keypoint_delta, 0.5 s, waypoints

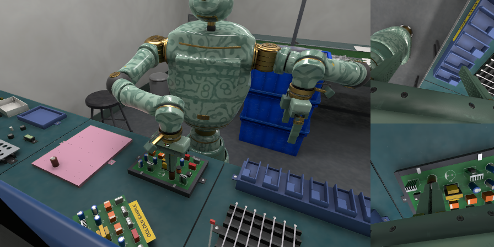R -37 513 537, 0 100 0, -90 0 43, 3. L 346 404 605, 0 100 1, -21 1 -98, 110. Base. Camera 574, 1 54 84, 100 -2 0

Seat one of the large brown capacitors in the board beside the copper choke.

R500514500504500499496500503 L500500500 B500500500
